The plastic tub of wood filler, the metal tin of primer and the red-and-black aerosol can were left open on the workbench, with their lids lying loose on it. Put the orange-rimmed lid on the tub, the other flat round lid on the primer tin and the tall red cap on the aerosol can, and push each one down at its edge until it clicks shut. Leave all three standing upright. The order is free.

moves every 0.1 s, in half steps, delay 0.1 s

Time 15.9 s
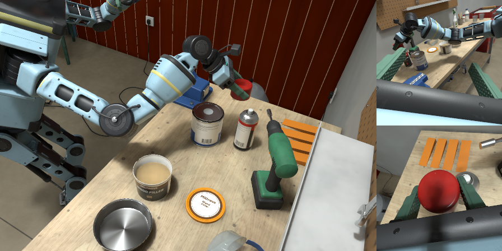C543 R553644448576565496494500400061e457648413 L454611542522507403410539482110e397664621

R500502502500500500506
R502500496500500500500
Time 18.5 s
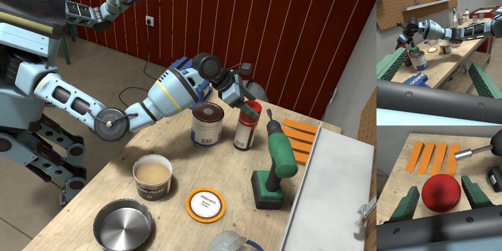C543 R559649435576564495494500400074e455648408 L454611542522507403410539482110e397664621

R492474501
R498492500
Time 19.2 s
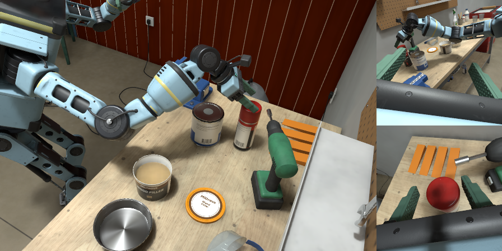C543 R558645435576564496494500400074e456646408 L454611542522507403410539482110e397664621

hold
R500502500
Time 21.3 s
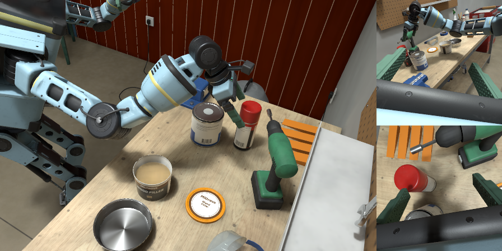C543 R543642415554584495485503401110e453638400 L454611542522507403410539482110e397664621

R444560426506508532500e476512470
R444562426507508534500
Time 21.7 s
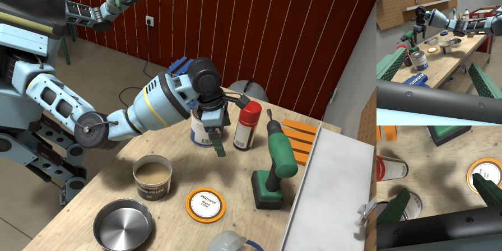C543 R531655399532595496478503403110e447640393 L454611542522507403410539482110e397664621

R447564434506508526500
R451564436506508526500
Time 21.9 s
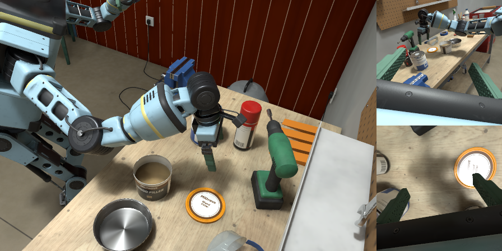C543 R525662392522597496474502403110e444641390 L454611542522507403410539482110e397664621

R455560443504508528500
R462554451504506526500
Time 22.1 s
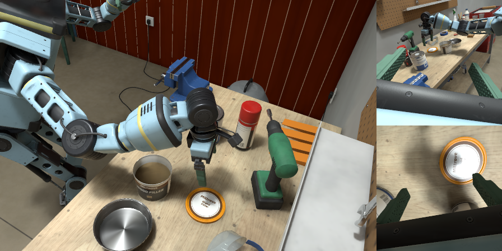C543 R521667386515599498472502404110e441642387 L454611542522507403410539482110e397664621

R471546464503504516500
R482538475500502506500
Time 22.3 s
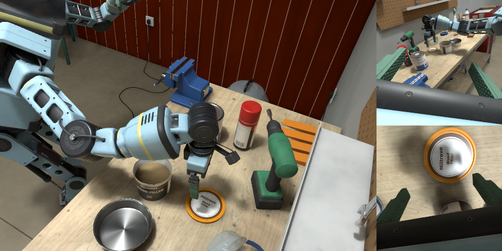C543 R515674379503600500469501405110e440642386 L454611542522507403410539482110e397664621

R491522487
hold
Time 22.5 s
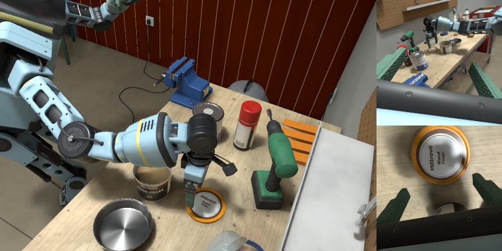C543 R513679376500600500468500405110e439643385 L454611542522507403410539482110e397664621

hold
hold
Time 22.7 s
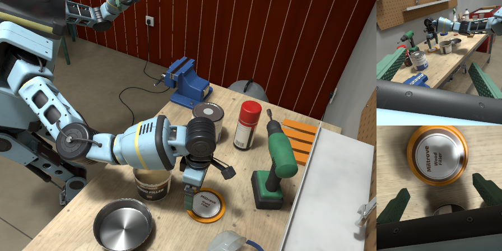C543 R512680375500600500468500405110e438643385 L454611542522507403410539482110e397664621

R498516498
R496532496
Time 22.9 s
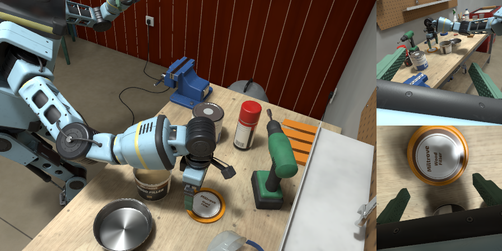C543 R512680375500600500468500405110e438643385 L454611542522507403410539482110e397664621

R496538494
R498534496500502500500
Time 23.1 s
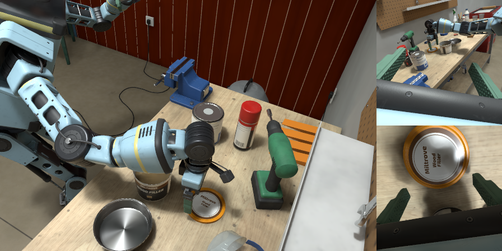C543 R512683375500600500468500405110e437645384 L454611542522507403410539482110e397664621

R498528498
R500524500
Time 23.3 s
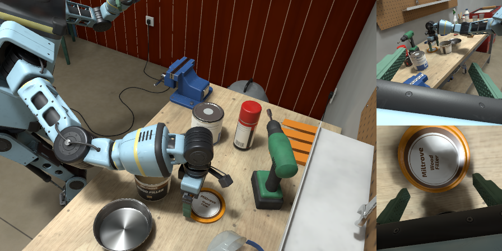C543 R511688374500600500467500406110e436646384 L454611542522507403410539482110e397664621

R500520500
R500520500
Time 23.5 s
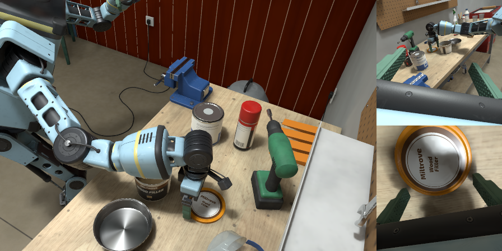C543 R511690374500600500467500406110e436647384 L454611542522507403410539482110e397664621

hold
R500504500
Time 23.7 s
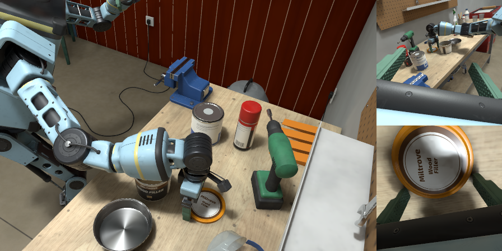C543 R511692374500600500467500406110e436647384 L454611542522507403410539482110e397664621

hold
R500502500500500500497
hold
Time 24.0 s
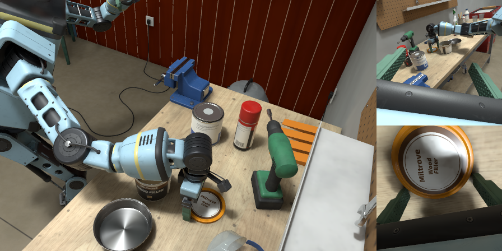C543 R511692374500600500467500406110e436647384 L454611542522507403410539482110e397664621

R500502502502500500497
hold
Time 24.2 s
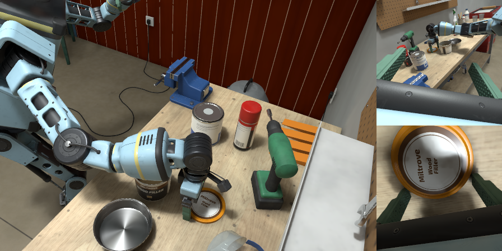C543 R511692374500600499467499406107e436647384 L454611542522507403410539482110e397664621

R500502502502500500497
hold
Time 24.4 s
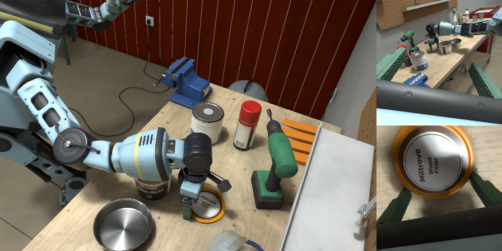C543 R511692374500600500467500406104e436647384 L454611542522507403410539482110e397664621

R500502502500500500497
hold
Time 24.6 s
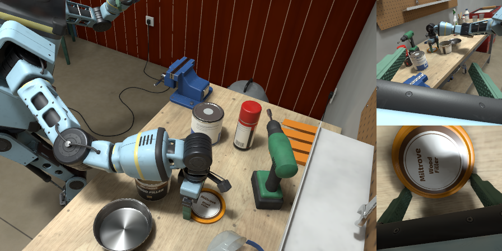C543 R511692374500600500467500405102e436647384 L454611542522507403410539482110e397664621

hold
R502502500502500500500
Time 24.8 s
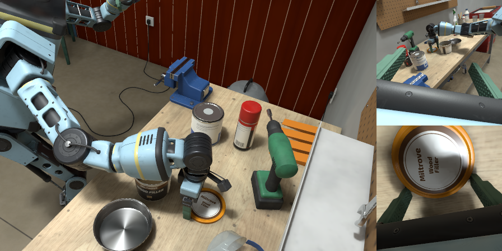C543 R511692374500600499467499405102e436647384 L454611542522507403410539482110e397664621

hold
hold
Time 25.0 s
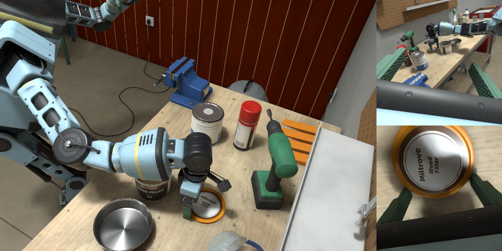C543 R511692374500600499467499405102e436647384 L454611542522507403410539482110e397664621

hold
R498482502
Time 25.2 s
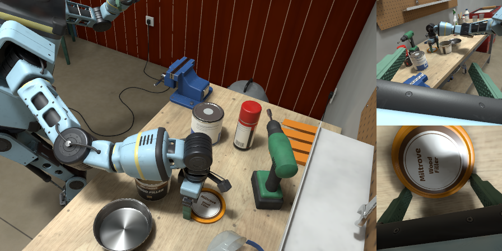C543 R511692374500600500467500406102e436647384 L454611542522507403410539482110e397664621

R492460505
R485432509
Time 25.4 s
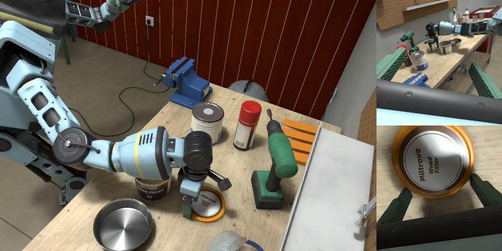C543 R511689375500600500467500406102e436647384 L454611542522507403410539482110e397664621

R477416516
R470410520e482460475
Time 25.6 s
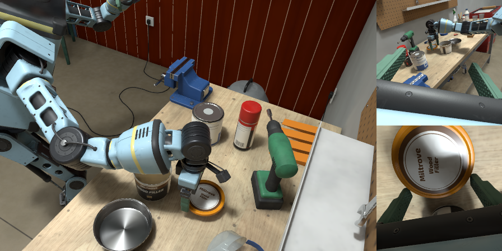C543 R509681376500600500467500406102e435645382 L454611542522507403410539482110e397664621

R460416525500502502500e471448468
R445434534e455450461
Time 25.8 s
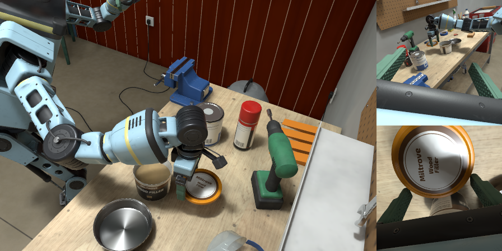C543 R506671379501600500467500406102e433641380 L454611542522507403410539482110e397664621

R431454546
R426482552500502502500
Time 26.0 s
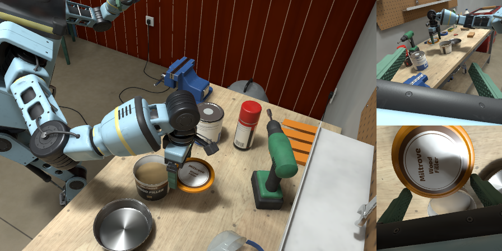C543 R501666382500600500466500406102e428635376 L454611542522507403410539482110e397664621

R428498552
R441508543
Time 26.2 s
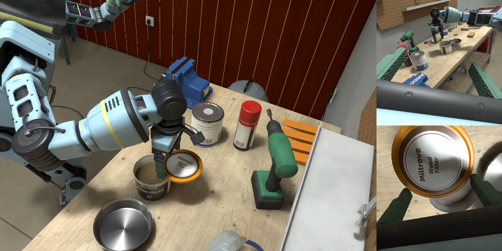C543 R491663389500600499466499406102e422631371 L454611542522507403410539482110e397664621

R458508529
R479506516
